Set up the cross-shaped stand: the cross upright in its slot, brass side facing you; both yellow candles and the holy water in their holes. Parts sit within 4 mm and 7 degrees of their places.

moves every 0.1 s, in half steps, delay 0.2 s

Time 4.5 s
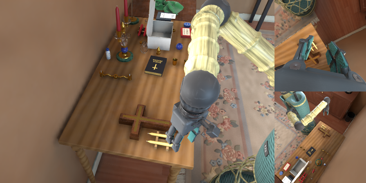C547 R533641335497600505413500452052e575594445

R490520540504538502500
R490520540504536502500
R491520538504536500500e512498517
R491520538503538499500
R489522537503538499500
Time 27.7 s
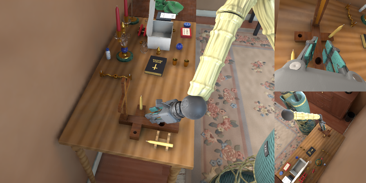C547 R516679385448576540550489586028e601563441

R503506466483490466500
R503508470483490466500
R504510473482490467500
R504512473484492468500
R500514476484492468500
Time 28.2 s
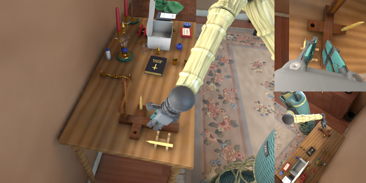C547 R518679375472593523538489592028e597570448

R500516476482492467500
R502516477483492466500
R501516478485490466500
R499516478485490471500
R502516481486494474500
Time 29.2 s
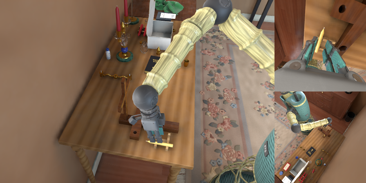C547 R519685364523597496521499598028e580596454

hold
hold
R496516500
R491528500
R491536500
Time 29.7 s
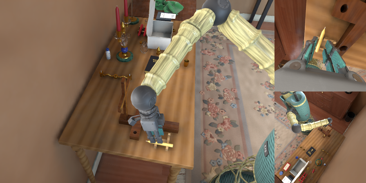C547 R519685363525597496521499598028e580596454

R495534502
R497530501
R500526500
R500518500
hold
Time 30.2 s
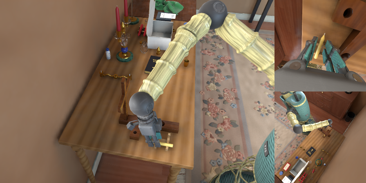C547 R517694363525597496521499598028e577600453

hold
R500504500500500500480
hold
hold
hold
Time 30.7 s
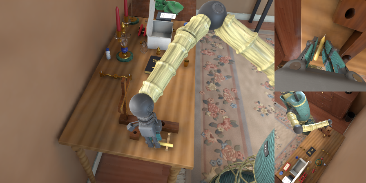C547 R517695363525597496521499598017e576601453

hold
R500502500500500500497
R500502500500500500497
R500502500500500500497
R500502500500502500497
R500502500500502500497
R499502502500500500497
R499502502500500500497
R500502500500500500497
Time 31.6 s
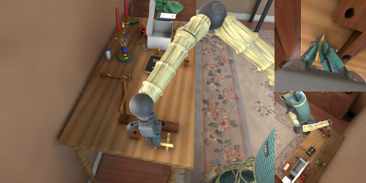C547 R517695364525597495521499598011e576601453

R500502500500500500497
R500502500500500500497
R500502500500500500497
R502492501501500503497
R503474499503500508497
R502454501506502516497
R499442502509504524497
R491444505510504531497
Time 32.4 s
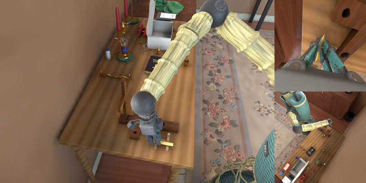C547 R517691364520598497522499598011e578598453

R486460507511504534497
R481472509511504534497e534448489
R481476509511504534497e532452488
R482478509513504535497
R483480508513504535497
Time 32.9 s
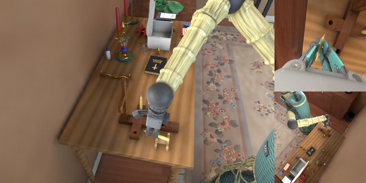C547 R514679365491599506526496596011e588583452

R484480506513504535497
R486482507511504534497
R488484508511504534497
R488486508513504535497
R487486505513506535497
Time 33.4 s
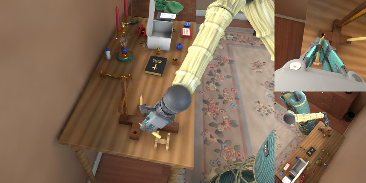C547 R509673367460590518531495595011e596569445

R489486506513506535497
R491490505513504533497
R489494504513504533497
R487498505513504535497
R487500505513504535497
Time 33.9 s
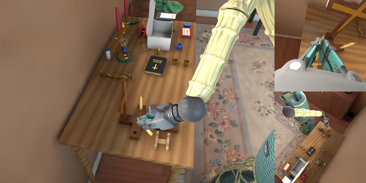C547 R506669369435570530537495593011e600559433

R486502507511506534497
R484508506511506534497
R482512505512504532497
R484514506513504530497
R487512505510504527497
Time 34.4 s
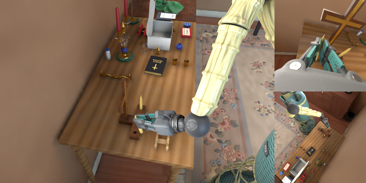C547 R502669370418543539542498591011e595558420

R489512504506502520497
R494508504505502513497
hold
R500504500502500501497
R500504500500500500497
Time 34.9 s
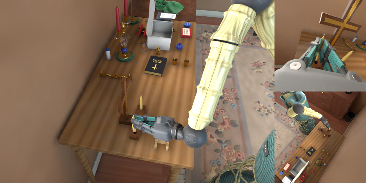C547 R499671371413524543544500590011e587563411

hold
R500502500500500500497
R500502500500500500497
R500502500500500500497
R500502500500500500497
R504506502500500500497
R508512506498500499497
R510516507497500501497
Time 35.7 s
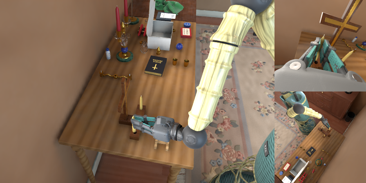C547 R499671371413524543544500590011e586563410

R506516505497500501497
R500518504500500500497
R495520506500500500500
R495522506500500500497
R498524504500500500497e494506495
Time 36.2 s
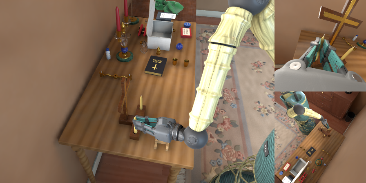C547 R501675372413524543544501590011e585565411

R500524500e493506490
R501522498e492506494
R500518500
R500514500
hold
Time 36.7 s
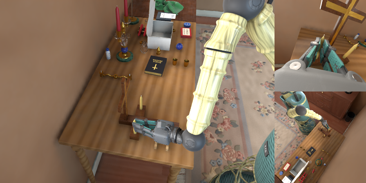C547 R500680373413524543544501590011e581569409

R502504501
hold
hold
hold
R500504500498500499517
hold
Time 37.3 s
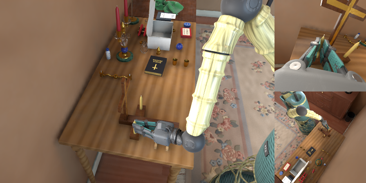C547 R500682373413524543544501590011e580570409

hold
hold
hold
hold
hold
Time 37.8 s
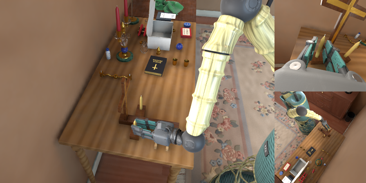C547 R500682372413524542544502590028e580570410

hold
hold
hold
hold
R517498492
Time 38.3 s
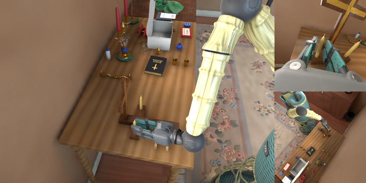C547 R500682373413524542544502590028e580570410

R536490488500502500514
R548474500501508498500
R548462525499514497500e546456515
R534452560494520493500e561452544
R518450585492522490500e570456572
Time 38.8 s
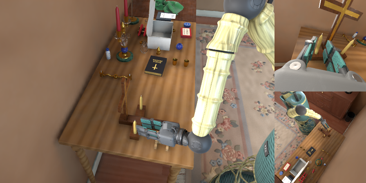C547 R507679371414525545546501589039e583567409

R505454599490524489500
R499458601489524486500
R496462599487522485500
R495464601485520484500
R491470604484520486500
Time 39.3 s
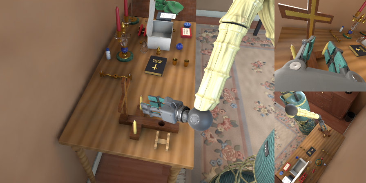C547 R511666393427536558563502577042e599558427

R486474606484522486500
R482482604486522487500
R481486603487520490500
R478492604488518492500
R474496605492520494500
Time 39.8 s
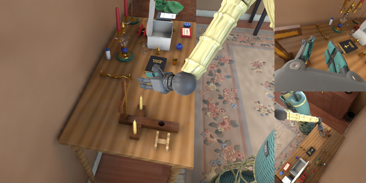C547 R508657422446554564578503563042e614558449

R467504604495520496500
R463510600499518497500
R459516598502518501500
R456524594505518503500
R450532589509518504500
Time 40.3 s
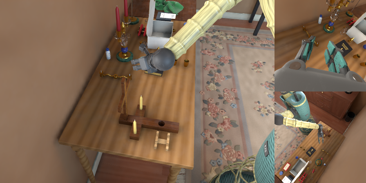C547 R500657451461561569588503548042e616565461

R443540584512518503500
R438546577514518504500
R435550569515518505500
R429552562516516503500
R425554558516516503500
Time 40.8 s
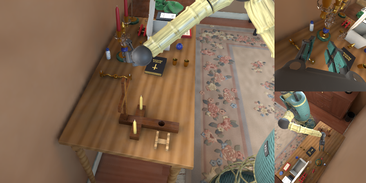C547 R486665475473556579595502531042e602576461

R420550553514516502500
R417542552513516501500
R421528556510516502500
R430518556508514502500
R447508548504510500500
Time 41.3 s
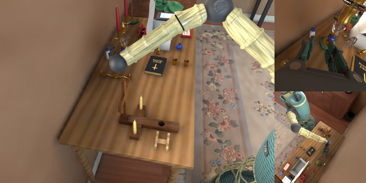C547 R466678492486545588599500515042e579596453

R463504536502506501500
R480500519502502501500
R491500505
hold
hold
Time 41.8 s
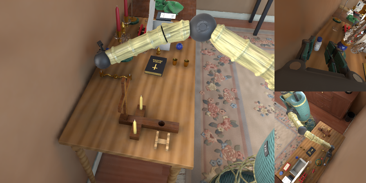C547 R453680504495543590600500505042e568612449

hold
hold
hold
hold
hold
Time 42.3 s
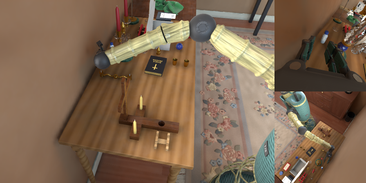C547 R453680504495542590600500506042e568613449

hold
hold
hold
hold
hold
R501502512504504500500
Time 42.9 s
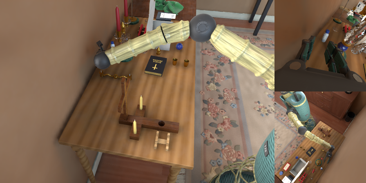C547 R453680504495542590600500506042e568612449

R503504526506508501500
R506508538511512501500
R509508548513514500500
R509510548513514500500
R507508547513514500500
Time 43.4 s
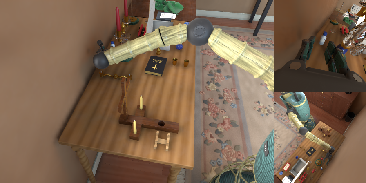C547 R454681510501537593600500499042e566616448

R506506538513512501500
R503506526509508500500
R502502514506504501500
R502502505
hold
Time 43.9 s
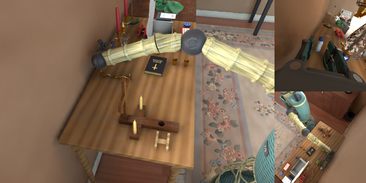C547 R455682521511528595599500488042e562628447

hold
R500500500500502500500
hold
hold
hold
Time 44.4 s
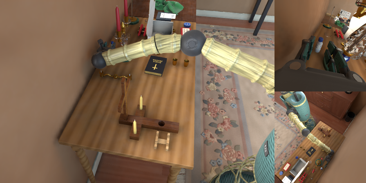C547 R456682521512527596599501487042e561629446

R502506514501498498500
R504510529
R507514541
R506514545503498499500
R504514544
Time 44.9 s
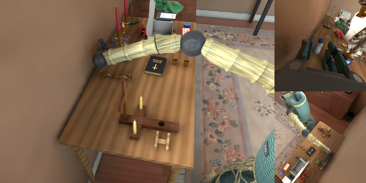C547 R456683525511526596599500488042e561631447

R506514540
R506510536
R503508526
R502506514
R500502504
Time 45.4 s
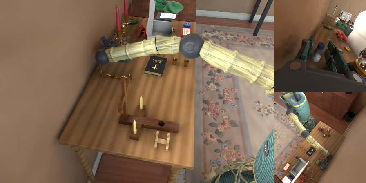C547 R457686536511525596599500489042e562636451

hold
hold
R500502500500500500481
hold
hold
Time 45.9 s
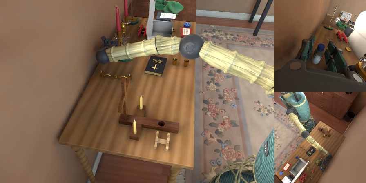C547 R458687538511525596599500489042e562638452

hold
hold
R500500500500500500495
hold
hold
hold
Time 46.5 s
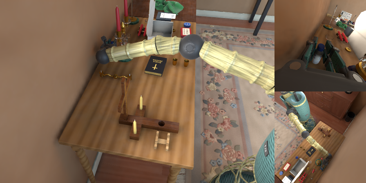C547 R458687538511525596599500489026e562638452

R499490484
R496478465
R494472442e499452478
R492478426
R490480418
R492478417500500500500
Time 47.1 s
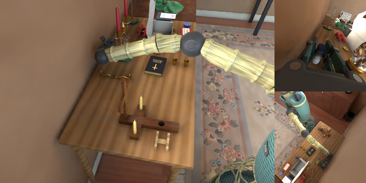C547 R457683531510525596599500489026e562632449

R507478417500494500500
R527476422500486500500
R549480432500478500500
R565488440498474499500
R573494441498470499500
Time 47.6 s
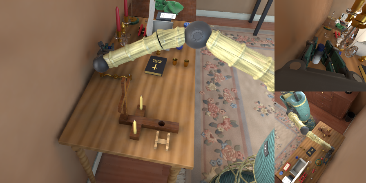C547 R458677509505524597600500495026e565615445

R579494440496468498500
R582494437496466498500e582402518
R580494438498464499500
R578498437498464499500
R576498432498466499500
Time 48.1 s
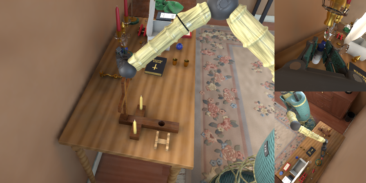C547 R475674493479525595598499522026e585586450

R574498426498468499500
R568496419498468499500
R563498417498472499500e551456499
R556498412498478499500e537462486
R548498406498484499500e523468480
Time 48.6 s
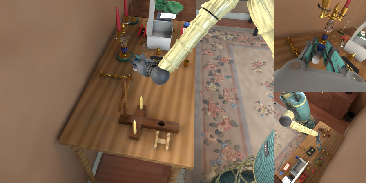C547 R498672472447526581584499555026e604570455

R541498402500488500500e508474468
R536500402500494500500e493476457
R532500398e484480449
R528500396498504499500e475484440
R526504397498506499500e469488433
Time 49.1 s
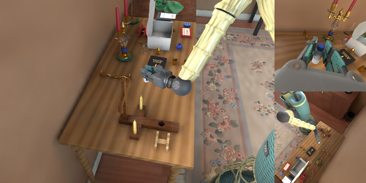C547 R511671447436526572575500566026e607562448

R524506396500508500500
R524508396500508500500
R522508396500508500500
R521510397
R519514401
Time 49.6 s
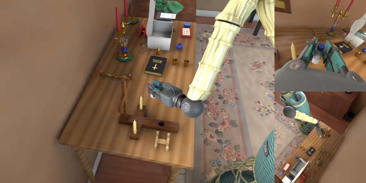C547 R519672418440527575578500562026e598560430

R515516406e472504432
R509516423500498500500e479504442
R505512441500496500500e485502460
R503508466e494500480
R500506487498498499500e501498494
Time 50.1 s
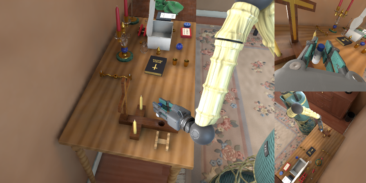C547 R524674393441526576579500561026e588562411

hold
R500502500
hold
hold
R509510495
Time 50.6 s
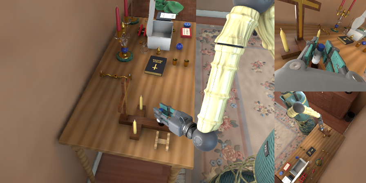C547 R524675388440527575578500562026e587562408

R515516492
R513518491502500501500
R507520494
R502522501
R499522506
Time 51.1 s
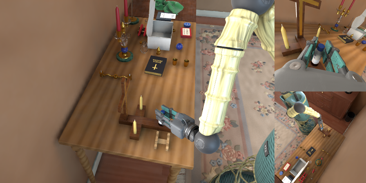C547 R526678386440527575578500563026e585564406

R497522505
R499524502
R501524498
R500522500
R500516500
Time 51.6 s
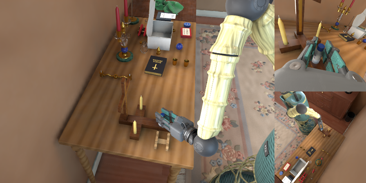C547 R526683387440527575578500562026e581567405

R500510500
hold
hold
R499506502498500499522
hold
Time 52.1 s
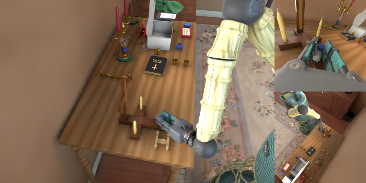C547 R526686387440526575578500563026e579570404

hold
R500502500
hold
hold
R504500495
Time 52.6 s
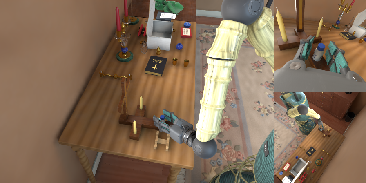C547 R526687387440527575578500563048e579570404

R515496483
R526490468
R536484455
R541476450
R541466449
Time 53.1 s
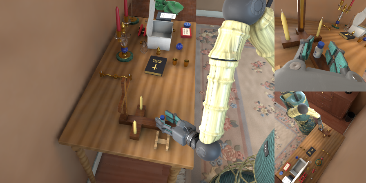C547 R529685383440527575578500563048e579569402

R539462454
R533466462
R522472473
R513482482
R507490490
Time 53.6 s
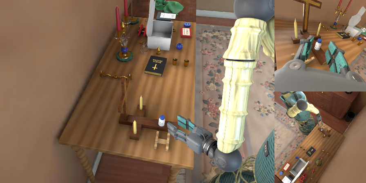C547 R540676370440527575578500563048e584563395

R503498497
hold
hold
hold
hold
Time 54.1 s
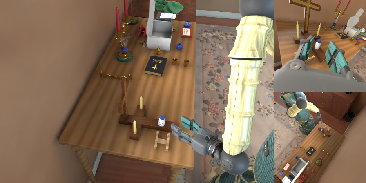C547 R542673367440527575578500563048e586561394

hold
hold
hold
hold
hold
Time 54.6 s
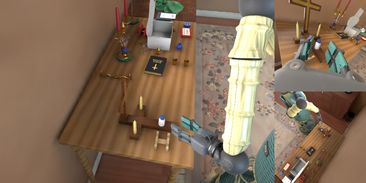C547 R542673367440527575578500562048e586561394

done
